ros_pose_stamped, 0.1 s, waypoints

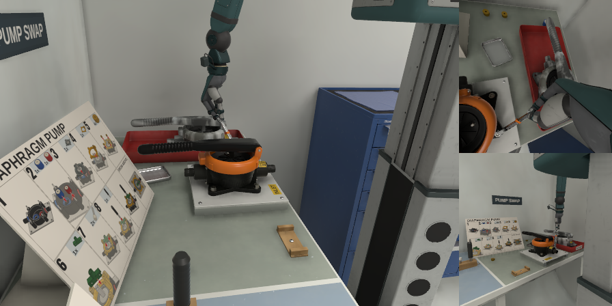R 454 -204 172, -43 42 -80, 57 -56 -61, 0, tips 15 44 122, 17 52 124, 7 45 63. Base. Camera 455 800 478, -3 -92 -39, -100 2 4
pose: {position: {x: 0.4544, y: -0.2043, z: 0.1724}, orientation: {x: -0.875, y: -0.365, z: 0.123, w: 0.294}}
gripper: {position: 0.0000}
thumb: {thumb_x: 0.0148, thumb_y: 0.0442, thumb_z: 0.1223}
index: {index_x: 0.0174, index_y: 0.0522, index_z: 0.1241}
middle: {middle_x: 0.0066, middle_y: 0.0453, middle_z: 0.0626}
base: {forward: 0.0000, left: 0.0000, turn_left: 0.000}

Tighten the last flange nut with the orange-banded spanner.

pose: {position: {x: 0.4420, y: -0.2098, z: 0.1734}, orientation: {x: -0.895, y: -0.322, z: 0.102, w: 0.293}}
thumb: {thumb_x: 0.0207, thumb_y: 0.0694, thumb_z: 0.1091}
index: {index_x: 0.0223, index_y: 0.0242, index_z: 0.1071}
middle: {middle_x: 0.0066, middle_y: 0.0454, middle_z: 0.0625}
base: {forward: -0.0001, left: -0.0001, turn_left: 0.000}
